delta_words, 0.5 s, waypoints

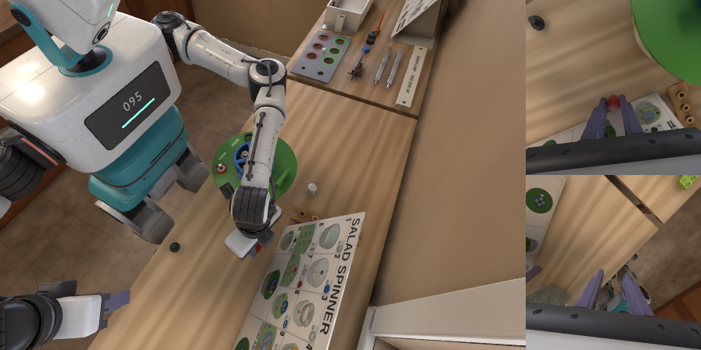R -297 542 50, -1 97 24, -100 0 -6, 42. L -25 675 185, 0 100 0, 65 0 76, 27. Base. Camera 745, -1 86 51, 100 1 0

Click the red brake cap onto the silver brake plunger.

R right 0 L left 25 up 123 away 50 tipaway 0 close 27 B500500500
